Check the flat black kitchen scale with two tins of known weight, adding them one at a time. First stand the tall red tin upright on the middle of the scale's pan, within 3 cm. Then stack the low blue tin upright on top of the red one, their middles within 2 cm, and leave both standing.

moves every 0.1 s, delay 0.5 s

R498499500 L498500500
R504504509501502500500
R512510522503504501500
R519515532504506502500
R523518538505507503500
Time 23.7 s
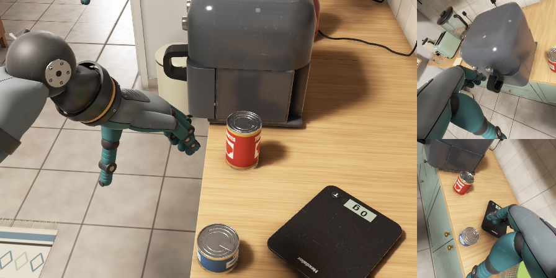C540 R477604364500600500576500565096t515488623i521606624m504606625r487607622l472604602e419586304 L454584459500600500424500435096t515512623i521394624m504394625r487393622l472396602e382555480

R524520540506508503500
R525519540506508502500
R522517537505507501500
R519515532505507501500
R517513530504506501500
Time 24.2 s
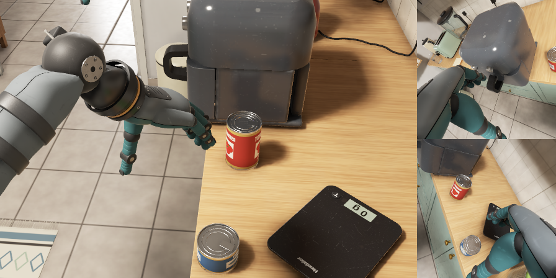C540 R485610377496600506581500558096t515488623i521606624m504606625r487607622l472604602e431583308 L454584459500600500424500435096t515512623i521394624m504394625r487393622l472396602e382556480

R515512525504505501500e544560529
R513511519504505501500e533557530
R510508517503504500500e522538528
R508507518502503500500e516524524
R511510521502504501500
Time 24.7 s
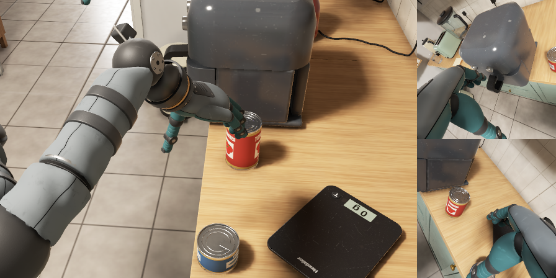C540 R497619397494599515588499547096t515488623i521606624m504606625r487607622l472604602e455593318 L454584459500600500424500435096t515512623i521394624m504394625r487393622l472396602e381555480

R518515530504506502500
R523519538505507502500
R524520540505508502500
R522518538505508502500
R519515532505506501500
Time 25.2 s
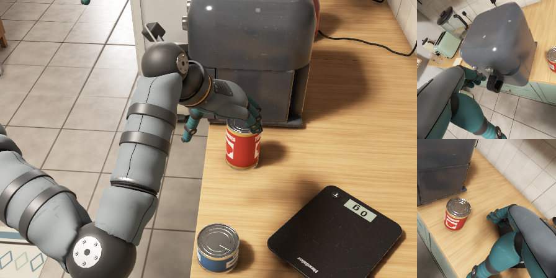C540 R505625408493597521592498539096t515488623i521606624m504606625r487607622l472604602e468613333 L454584459500600500424500435096t515512623i521394624m504394625r487393622l472396602e381555480

R513511523504505501500
R505505511
hold
R499500499
hold
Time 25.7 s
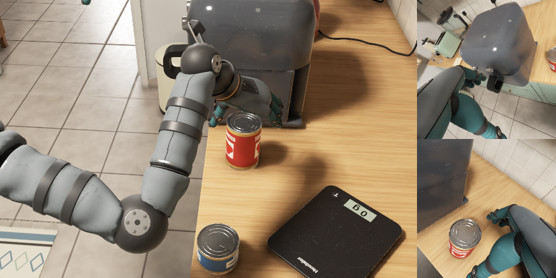C540 R518635429491595531596500527096t515488623i521606624m504606625r487607622l472604602e474624354 L454584459500600500424500435096t515512623i521394624m504394625r487393622l472396602e381555480

R498504501
R497514505
R497524509
R497529509
R497527507501500499500t500504501i500496501m500496500r500496500l500497502
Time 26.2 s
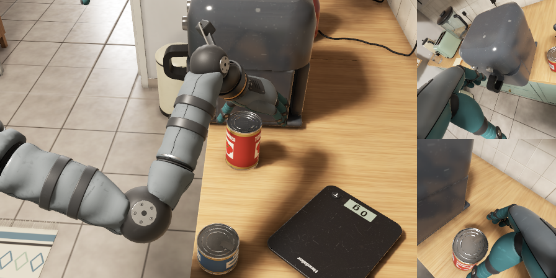C540 R520637432491594533597500524096t515488623i521606624m504606625r487607622l472604602e474625356 L454584459500600500424500435096t515512623i521394624m504394625r487393622l472396602e381555480

R497522505m500495500r500495500
R497515503t500504501i500495501m500495500r500495500l500497502
R497507501t500506500i500495500m500495500r500495500l500496502
R498501500t500503501i500499500m500499500r500496500
Rt500509501i500496500m500498500
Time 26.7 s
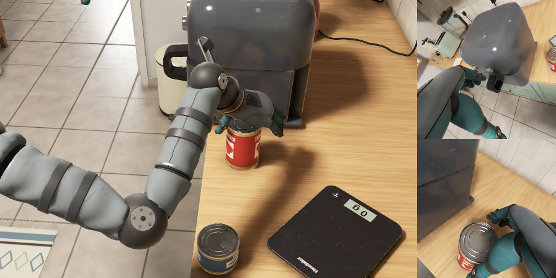C540 R519649436492594533597500524096t515489623i521604625m504605625r488605622l472604603e472630356 L454584459500600500424500435096t515512623i521394624m504394625r487393622l472396602e381555480

Rt500501500i500499500m500499500
Rt500508501i500495501m500497500r500495500l501496502
Rt500515501i500492501m500495500r500499500l500499500
R498498500t500497499i500501500m500499500r500501500
Rt500492498l500502499
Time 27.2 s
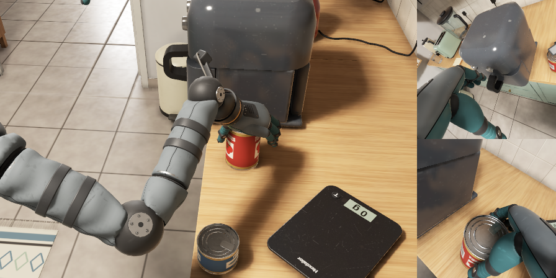C540 R519654437492594534597500524087t515497625i521598626m504599625r488598622l472598605e471632356 L454584459500600500424500435096t515512623i521394624m504394625r487393622l472396602e381555480

Rt500489498i500506499
Rt500496499i500502499
hold
Rt500503500i500499500m500498500r500499500l500498501
R498500500t500509500i500493500m500493500r500493500l500493503
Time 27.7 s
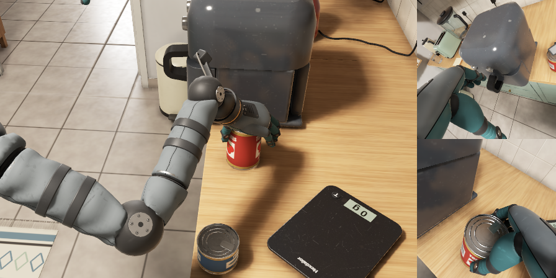C540 R519653437492594534597499524081t515500625i521595626m504596625r488597622l473595607e471632356 L454584459500600500424500435096t515512623i521394624m504394625r487393622l472396602e381555480

Rt500514500i500488500m500488500r500488500l500490502
R498500500t500507500i500488500m500489500r500488500l500495501
Rt500506500i500500501m499500500r500495500l500497500
Rt500509501i500497501m500500499r500498500
Rt501518500i500493500m500498500
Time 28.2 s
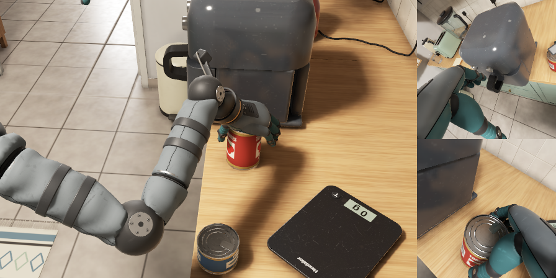C540 R519653437492594534597499524080t515499624i521595625m504594625r488595622l473593608e471632356 L454584459500600500424500435096t515512623i521394624m504394625r487393622l472396602e381555480

Rt501524498i500486499m501493499
hold
R499495500
R499489500i499487500
R499477501m500493500
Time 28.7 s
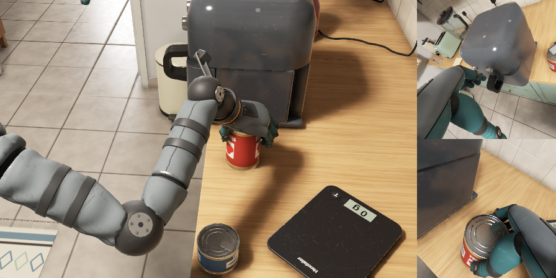C540 R518653436492594534597500524068t515506624i521590626m504589625r488584622l473586609e471632356 L454584459500600500424500435096t515512623i521394624m504394625r487393622l472396602e381555480

R498467501
R497466500
R498473499
R499484499
R499493500t503521498
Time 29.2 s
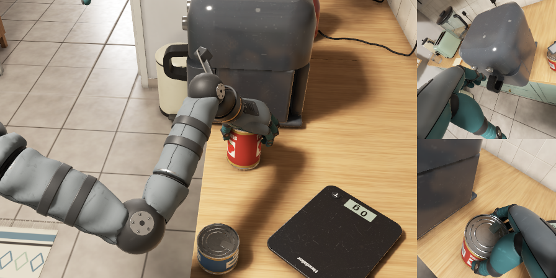C540 R519650437492594533597500524067t514508624i521590625m504589625r488584622l473586609e472630357 L454584459500600500424500435096t515512623i521394624m504394625r487393622l472396602e381555480

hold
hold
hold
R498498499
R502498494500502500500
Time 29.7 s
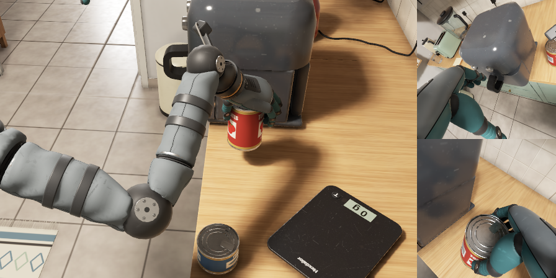C540 R519639437492594534597500524067t514508624i521590625m504589625r488584622l473586609e474626360 L454584459500600500424500435096t515512623i521394624m504394625r487393622l472396602e381555480

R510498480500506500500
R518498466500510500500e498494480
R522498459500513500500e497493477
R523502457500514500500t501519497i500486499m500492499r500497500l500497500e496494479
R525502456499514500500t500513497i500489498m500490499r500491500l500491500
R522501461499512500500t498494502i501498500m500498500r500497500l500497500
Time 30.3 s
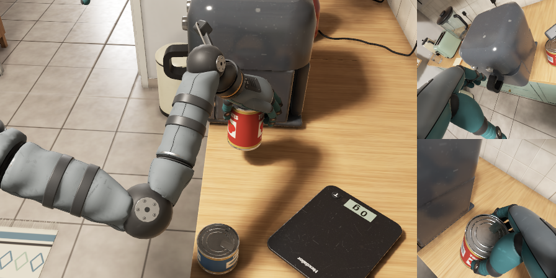C540 R520639435493594534598500522067t515508624i521590625m504589625r488584622l473586609e474626357 L454584459500600500424500435096t515512623i521394624m504394625r487393622l472396602e381555480

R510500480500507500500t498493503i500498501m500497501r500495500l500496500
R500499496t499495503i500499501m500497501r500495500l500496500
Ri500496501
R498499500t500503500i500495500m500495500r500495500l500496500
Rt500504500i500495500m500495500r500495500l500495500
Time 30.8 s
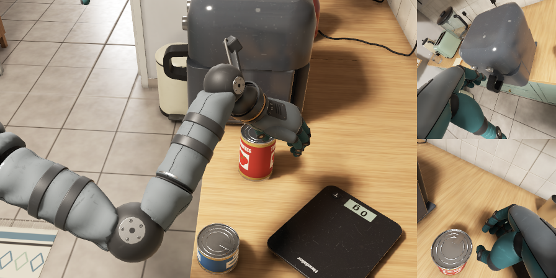C540 R534639411501594534600500497023t517535621i521570624m504575624r488578622l473580609e472622345 L454584459500600500424500435096t515512623i521394624m504394625r487393622l472396602e381555480

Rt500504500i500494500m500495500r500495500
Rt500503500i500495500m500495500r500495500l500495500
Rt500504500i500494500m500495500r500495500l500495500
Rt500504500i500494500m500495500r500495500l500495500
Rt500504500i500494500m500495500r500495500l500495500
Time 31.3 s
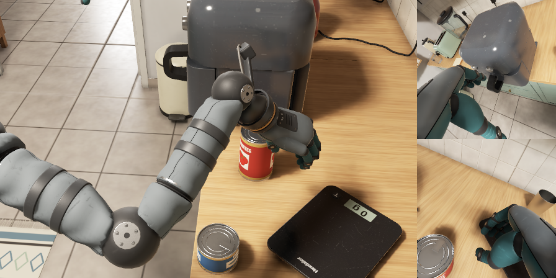C540 R536639408502594534600500493025t515529624i521566626m504571625r488572622l473574609e471622344 L454584459500600500424500435096t515512623i521394624m504394625r487393622l472396602e381555480

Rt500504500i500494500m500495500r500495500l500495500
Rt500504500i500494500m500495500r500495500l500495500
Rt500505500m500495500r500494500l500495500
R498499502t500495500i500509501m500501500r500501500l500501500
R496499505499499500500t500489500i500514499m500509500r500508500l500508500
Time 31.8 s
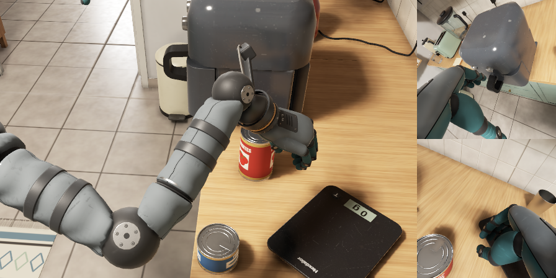C540 R536639408502594534600500493010t515535625i521557626m504563625r488564622l472566609e471622344 L454584459500600500424500435096t515512623i521394624m504394625r487393622l472396602e381555480

R494499508498498500500t500483500i500516500m500514500r500511499l500512500
R493498509497498500500t500482500i500517499m500516500r500513500l500514500
R493498509497499500500t500482500i500518499m500517500r500515500l500517500
R493498510498499499500t500482500i500519499m500516500r500519500l500518499
R493499510498498500500t500482500i500518499m500518500r500516501l500516497
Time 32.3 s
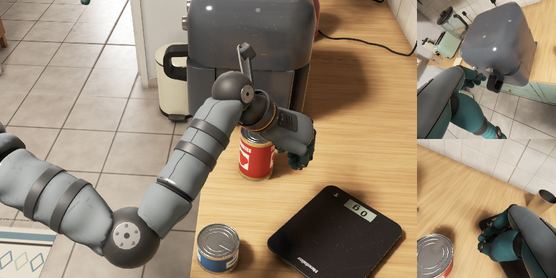C540 R535639409502594534600500494005t515537625i521556627m504558625r488559622l472562609e472622345 L454584459500600500424500435096t515512623i521394624m504394625r487393622l472396602e381555480

R494498509497498500500t500482500i500518500m500518500r500517500l500514496
R494498509497499500500t500483498i500516499m500518499r500519500l500513494
R493499509498499500500t500488498i500511499m500512500r500513499l500510495
R493498509498499500500i500506499r500509499l500505497
R493499509497498500500m500502500l500501500
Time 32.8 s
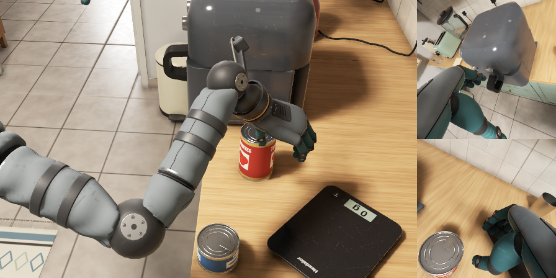C540 R532638414501595530600500497061t515509625i521585626m504584626r488584622l472588609e473623350 L454584459500600500424500435096t515512623i521394624m504394625r487393622l472396602e381555480

R493499509497498500500
R493498509498499500500
R493498509498499500500l500501500
R494498509497498500500
R494499510497498500500t500503501i500498501m500498500r500497500l500499501
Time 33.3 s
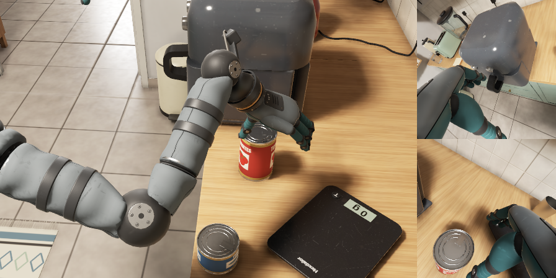C540 R530638419500597525600500500096t515488623i521605624m504606626r487606622l472604602e475622355 L454584459500600500424500435096t515512623i521394624m504394625r487393622l472396602e381555480

R493499509497499500500
R494499507498499500500i500498501m500498500
R496499504
hold
hold
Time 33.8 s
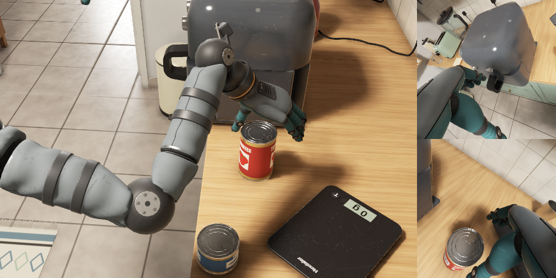C540 R527637424499598520600500503096t515488623i521606624m504606625r487607621l472603603e476622360 L454584459500600500424500435096t515512623i521394624m504394625r487393622l472396602e381555480

R499511502
R499522504
R498527504
R498527504500500499500t500504500i500498500m500497500r500497500
R498523503t500506500i500495500m500495500r500495500l500498501
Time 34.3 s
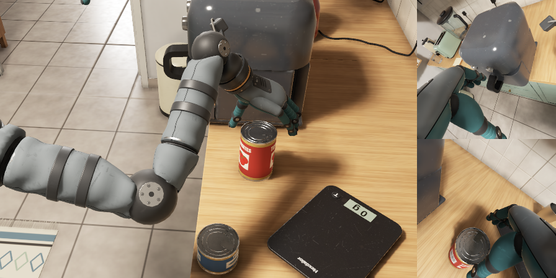C540 R526637426499598517600500504096t515491624i521604625m504604625r488604621l472603603e476622362 L454584459500600500424500435096t515512623i521394624m504394625r487393622l472396602e381555480

R499516501i500494500m500495500r500495500
R499508501t500503500i500498500m500499500l500497502
R498502500t499500500i500499500m500498500l500497502
R498500500
hold
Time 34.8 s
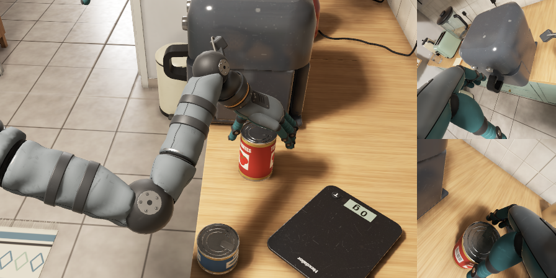C540 R526650428499599517600500504093t515493624i521601625m504602625r488602621l472603603e474628361 L454584459500600500424500435096t515512623i521394624m504394625r487393622l472396602e381555480

Rt500504500i500497500m500497500r500497500l500498501
Rt500510500i500491500m500492500r500491500l501494502
Rt500513500i500488500m500488500r500488500l501489503
R498500500t500501500i500499500m500497500r500494500l500493502
Rt501507501i500499501m500502500l500500501
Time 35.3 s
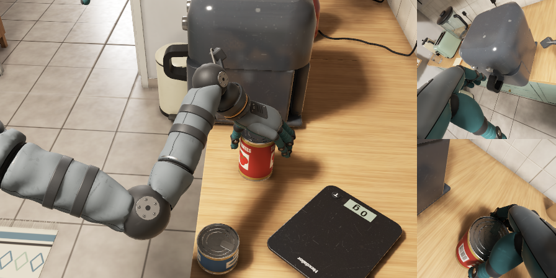C540 R526653429500598517600500504086t515496624i521597625m504597625r488598621l472597606e473629361 L454584459500600500424500435096t515512623i521394624m504394625r487393622l472396602e381555480

Rt501518500i500493501m500501500
R499499500t502529498i500486500m500495500
hold
R499498500t502528496i499481499m500491499r500497500l500497500
R499493500l500496500
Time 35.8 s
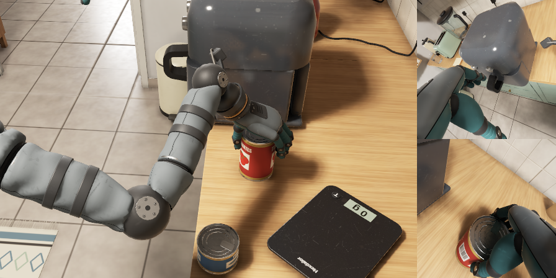C540 R526654429500598517600500504072t515503624i521590625m504589625r488587621l472588609e473629361 L454584459500600500424500435096t515512623i521394624m504394625r487393622l472396602e381555480

R499486500
R498475500
R497466500
R498467500e506485507
R498476500e505487505
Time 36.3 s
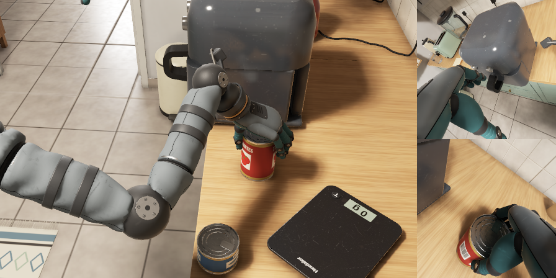C540 R526654429499599517600500504067t515508625i521590626m504590625r488586621l473588609e474629361 L454584459500600500424500435096t515512623i521394624m504394625r487393622l472396602e382555480

R499487499
hold
hold
hold
hold
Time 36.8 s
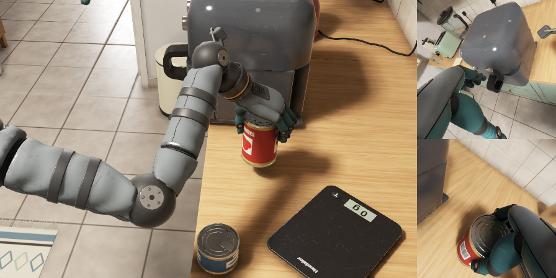C540 R526640429500598517600500504067t515508625i521590626m504590625r488585621l473586609e476623364 L454584459500600500424500435096t515512623i521394624m504394625r487393622l472396602e381555480

hold
R497498500
hold
R498498500
hold
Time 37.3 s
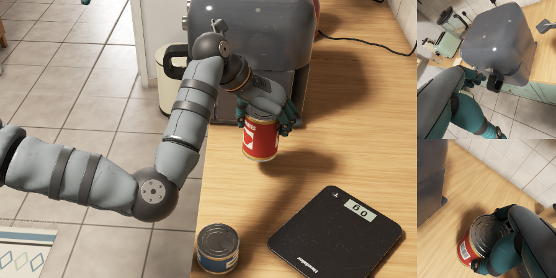C540 R526639429499598517600500504067t515508625i521590626m504590625r488585621l473586609e476622364 L454584459500600500424500435096t515512623i521394624m504394625r487393622l472396602e381555480

hold
R507497485500503500500
R516497469500507500500
R522498458500509499500
R523498455500510499500
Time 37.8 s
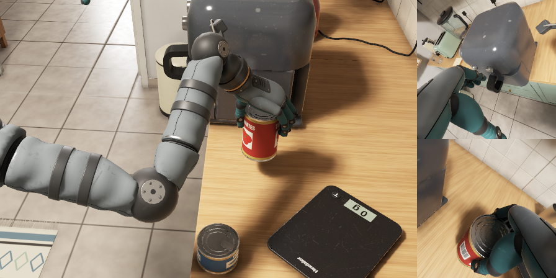C540 R526639429500599517600500504067t515508625i521590626m504590625r488585621l473586609e476622364 L454584459500600500424500435096t515512623i521394624m504394625r487393622l472396602e381555480

R524498454500511500500
R524498455500511500500
R523498455500510500500
R523497455500510499500
R523499455499511499500
